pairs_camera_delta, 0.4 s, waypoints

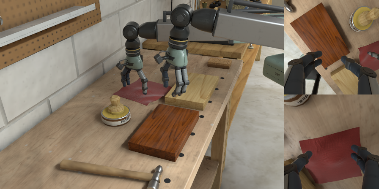R -30 -33 1282, 5 88 48, -68 -32 66, 100, tips 0 -59 145, 12 58 147, -12 58 147. L 99 -23 1015, -8 87 49, -50 -46 74, 48, tips 0 33 146, 12 -32 147, -12 -32 147. Camera 615, -5 -88 -47

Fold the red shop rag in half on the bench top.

R: position x=-13 y=+28 z=-7 rotation rx=-0.5 ry=-9.1 rz=-5.1 grip=+1 thumb thumb_x=+0 thumb_y=+1 thumb_z=+0 index index_x=+0 index_y=+0 index_z=+0 middle middle_x=+0 middle_y=+0 middle_z=+0 | L: position x=+0 y=+0 z=+0 rotation rx=+0.1 ry=+0.4 rz=+0.1 grip=+1 thumb thumb_x=+0 thumb_y=+0 thumb_z=+0 middle middle_x=+0 middle_y=+0 middle_z=+0
